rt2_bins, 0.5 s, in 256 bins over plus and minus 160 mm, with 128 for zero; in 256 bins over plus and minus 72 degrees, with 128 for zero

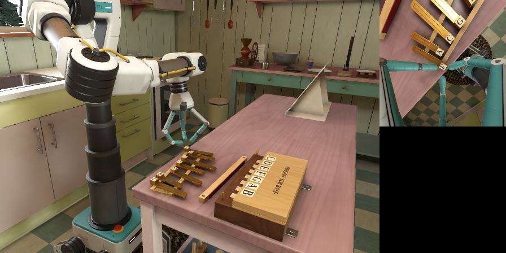R 394 12 23, 14 1 -99, -99 -8 -14, 29, tips 0 -21 167, 18 10 168, -18 10 168. Base. Camera 804 -779 438, -42 84 -35, 89 45 1

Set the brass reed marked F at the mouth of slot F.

0 124 128 114 128 128 128 212 128 128 128 128 128 128 128 128 128 128 128 128
